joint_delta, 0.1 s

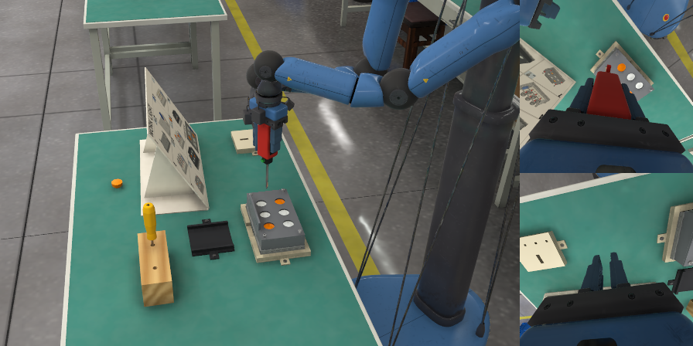R joints 25 0 98 0 -98 -6, 403 -366 112, 0 0 -100, 33 94 0, 18. L joints -45 38 62 1 -100 59, 480 -196 228, -1 -1 -100, -22 97 -1, 46. Torso joints 826. Base. Camera 1250 1009 1089, -44 -71 -56, -85 52 1

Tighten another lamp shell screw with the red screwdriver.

R500499500500501500500 L487450596500454498490 B500500500
